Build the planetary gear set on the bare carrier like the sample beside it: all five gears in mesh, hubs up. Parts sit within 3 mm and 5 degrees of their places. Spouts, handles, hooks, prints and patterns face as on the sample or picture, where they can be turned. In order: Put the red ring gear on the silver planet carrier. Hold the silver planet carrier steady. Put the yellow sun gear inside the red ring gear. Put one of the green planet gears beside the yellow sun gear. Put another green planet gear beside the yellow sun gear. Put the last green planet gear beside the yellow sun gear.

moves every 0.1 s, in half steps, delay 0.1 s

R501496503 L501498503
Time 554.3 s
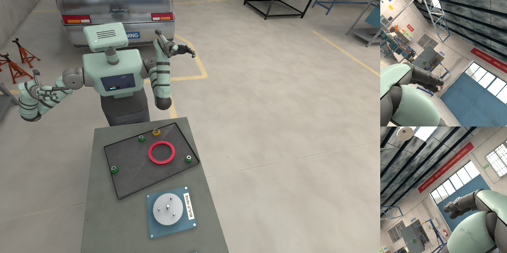C551 R377627388599496513510460409081t513490603i518589604m503590605e290698418 L498597422502487401401516496081t513510603i518411604m503411605e476670428

R500490504 L502492505
R501478507e491474509 L500478509e504490509
R500464509498500499500e485454519 L499462511498500499500e508480520
R499450511e485442519 L498450512e511474526
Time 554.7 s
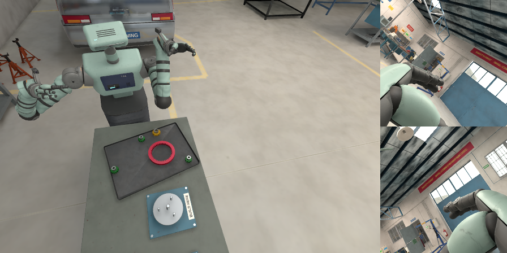C551 R377623388599496513510460409081t513490603i518589604m503590605e288693420 L497592423502487401401516496081t513510603i518411604m503411605e476666430

R500444509e486436513 L499446511e512468524
R501448503e490438511 L502450505e510470523
R503456499e492444511 L504456500e510474523
R503460499e493450512 L504460497e510478523
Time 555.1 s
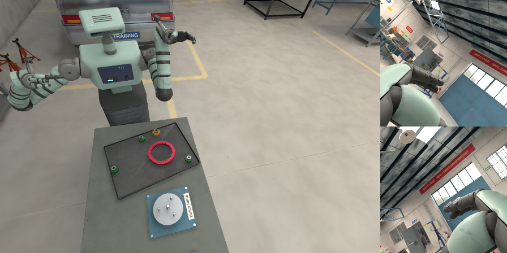C551 R377612389599496513510460409081t513490603i518589604m503590605e286679423 L497581424502487401401516495081t513510603i518411604m503411605e478657435

R502458501e494450511 L502460501e508476523
R501460503e494452511 L501462503e508476523
R501462503e494454511 L503462504e507478522
R502460501e494450511 L504460502e507474522
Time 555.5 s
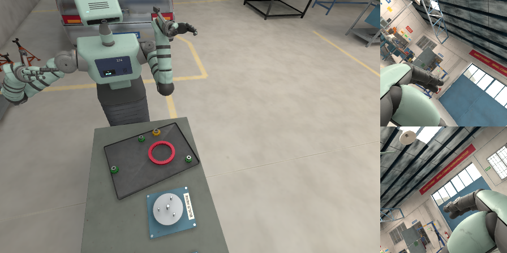C551 R377603389599496513510460409081t513490603i518589604m503590605e284668425 L497572423502487401401516495081t513510603i518411604m503411605e479651439

R503462499e492448511 L503462499e508476523
R503472499e493454514 L503472499e508484523
R503484499e493468512 L503486499e507496517
R503494499502500501500 L503496499e504502509
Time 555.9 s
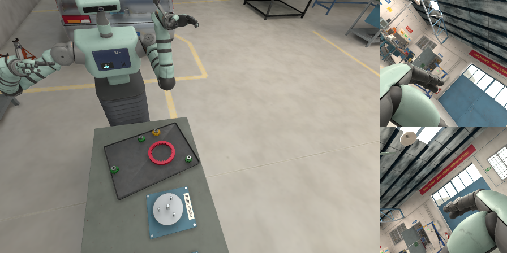C551 R377597388599496513510460409081t513490603i518589604m503590605e283658428 L497566423502487401401516495081t513510603i518411604m503411605e480647444

L503500499502500501500e502502501
hold
hold
hold
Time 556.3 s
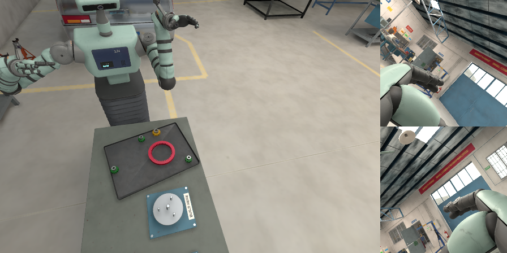C551 R377598388599496513510461409081t513490603i518589604m503590605e283658428 L498567422502488401401516496081t513510603i518411604m503411605e480647444

B500501499
L501496507 B499505497
B498511494
B496516491
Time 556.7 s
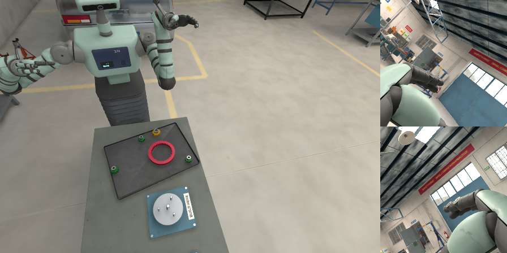C551 R377598389599496512509461408081t513490603i518589604m503590605e284658430 L498567422501488401401516497081t513510603i518411604m503411605e482647444

R509494509 B495522488
B494528485
B494533482
B493537479
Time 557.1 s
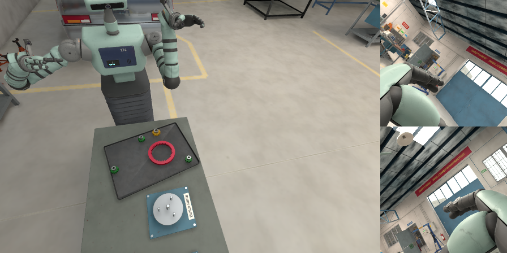C551 R383598397600496507505461408081t513490603i518589604m503590605e291658442 L505567424497488401401516501081t513510603i518411604m503411605e489647446

B492542476
B491546474
B490550471
B490554469
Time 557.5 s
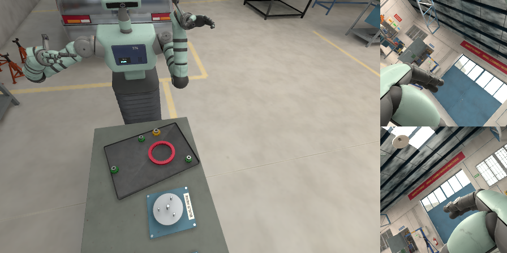C551 R392598408600496499497461408081t513490603i518589604m503590605e304658461 L516567425489488401402516509081t513510603i518411604m503411605e502647449

B489558467
B488561466
B488564464
B488566463
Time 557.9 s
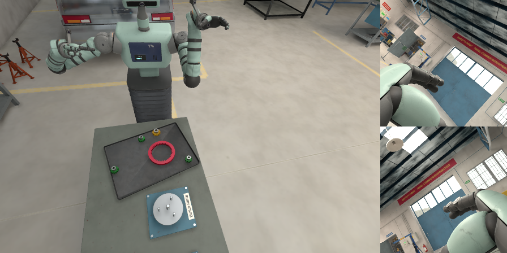C551 R405598423599496488488461409081t513490603i518589604m503590605e324658484 L531567427479488403403516519081t513510603i518411604m503411605e519647452

B488568462
B488569461
B487571460
B487571460
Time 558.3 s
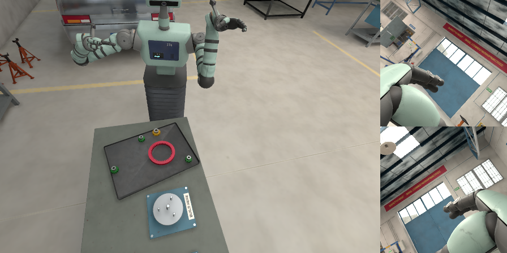C551 R423598437597496476477461411081t513490603i518589604m503590605e349658508 L548567426467488406406516531081t513510603i518411604m503411605e539647452

B487571460
B487571460
B488570461
B488569462
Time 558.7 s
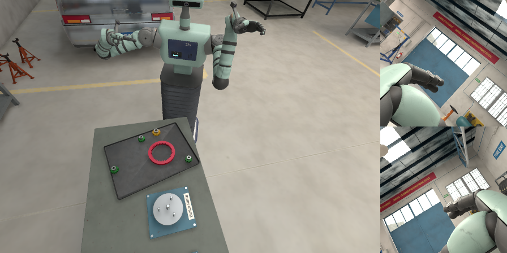C551 R442598450593496465466461415081t513490603i518589604m503590605e378658529 L565567423456488411411516542081t513510603i518411604m503411605e560647450

B488567463
B488565463
B489562465
B489559467
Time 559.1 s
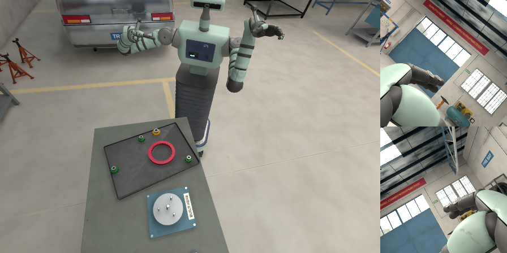C551 R462597459589496454457461419081t513490603i518589604m503590605e406658545 L581567418446488417416516552081t513510603i518411604m503411605e578647446

B489556468
B490552470
B491548473
B492544476
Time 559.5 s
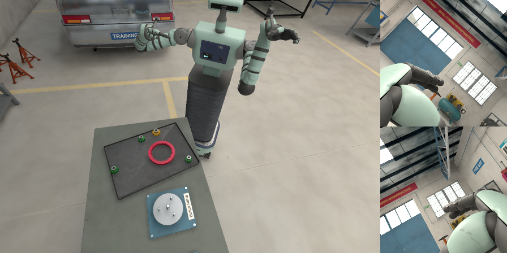C551 R478597465584496446449461423081t513490603i518589604m503590605e431658556 L593567414438488422421516560081t513510603i518411604m503411605e593647441

B492539478
B493534480
B494530483
B495524486
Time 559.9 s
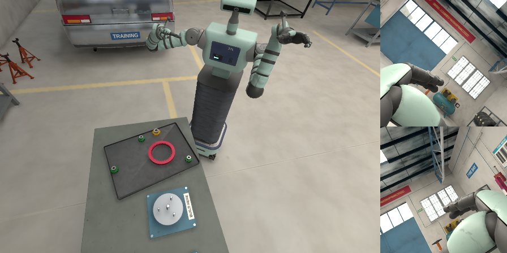C551 R489597467581496441444461427081t513490603i518589604m503590605e448658562 L601567409434488426425516565081t513510603i518411604m503411605e602647437

L499496502 B496518490
B497513493
B499508495
hold
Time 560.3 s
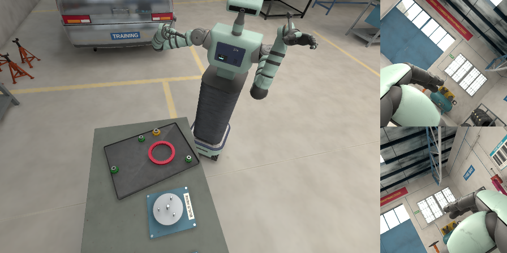C551 R494597469579496439443461428081t513490603i518589604m503590605e455658564 L604567408432488428427516566081t513510603i518411604m503411605e606647435

B503504497
B507509494
B512514489
R512496492501500502500 L514502491501500502500 B516519485
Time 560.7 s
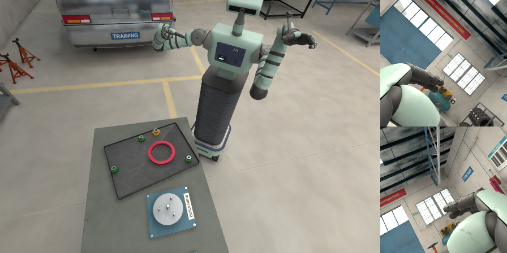C551 R493598467578495438441461429081t513490603i518589604m503590605e457658562 L601566405430488429428516568081t513510603i518411604m503411605e606647431

B520524481
B525529477
B529533473
B532537469
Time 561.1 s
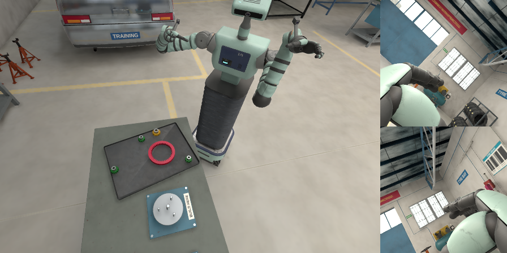C551 R496598459574496433437460433081t513490603i518589604m503590605e463658558 L601567390426487433432516572081t513510603i518411604m503411605e606647419

B535540467
L504498500 B539543465
B542546462
B543549460
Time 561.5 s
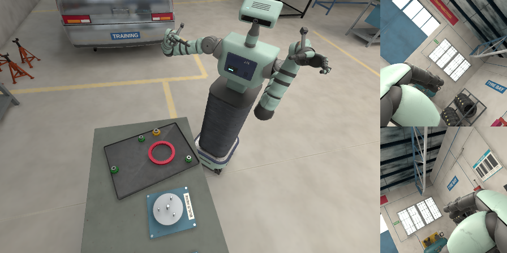C551 R497598445566496425430460441081t513490603i518589604m503590605e478658546 L593567364419487443442516580081t513510603i518411604m503411605e601647390

B545551459
B546552457
B547552456
B547552457
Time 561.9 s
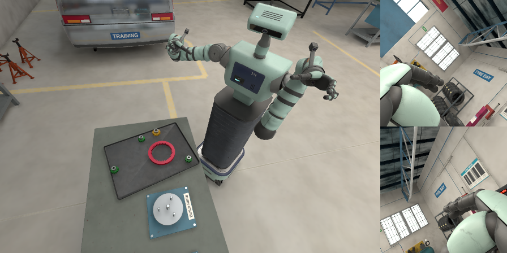C551 R498598429555496417423460451081t513490603i518589604m503590605e492658532 L582567335412487454453515587081t513510603i518411604m503411605e593647361

B547552457
R501498502 B546552458
B545551459
B544549460
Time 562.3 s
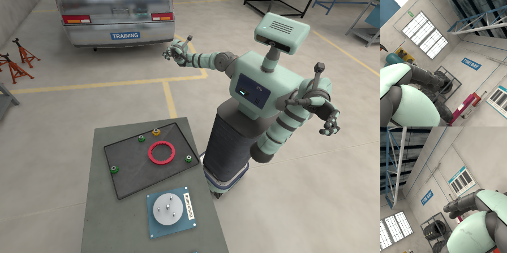C551 R496598412544496410417460461081t513490603i518589604m503590605e504658515 L566567309407487466464516592081t513510603i518411604m503411605e581647333

B542546461
B539544464
B536541467
B533537469
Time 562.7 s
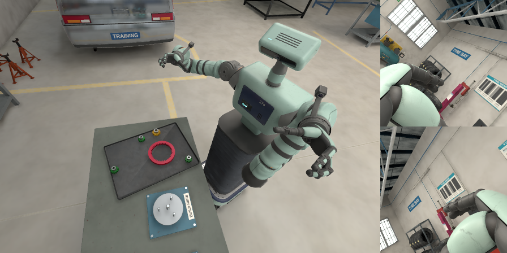C551 R492598399533496406413460471081t513490603i518589604m503590605e512658500 L551567288404487477475515596081t513510603i518411604m503411605e568647310

B529533473
B525529477
B521525480
B517520484
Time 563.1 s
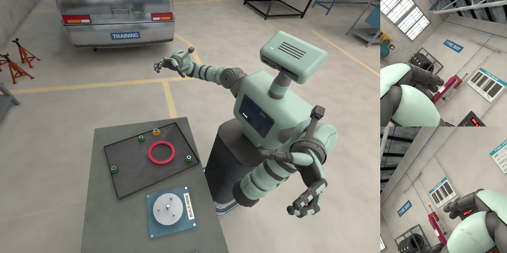C551 R489598390526496403411460478081t513490603i518589604m503590605e516658490 L539567275402487484482515597081t513510603i518411604m503411605e558647296

B512514488
B508509492
B504504496
hold
